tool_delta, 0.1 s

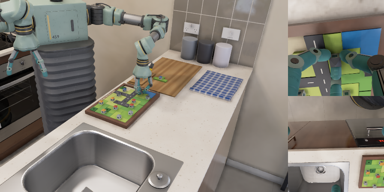R -446 461 998, 0 100 0, 87 0 50, 142, tips 0 -82 147, 71 41 147, -71 41 147. L 17 659 1210, 0 100 -2, 100 0 -8, 17, tips 0 15 146, 15 -9 146, -15 -9 147. Base. Camera 694, 2 49 87, 100 -5 0

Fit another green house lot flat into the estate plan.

R500500500500500500500 L500500502500500500507t500503500i503497501m497497500 B500500500
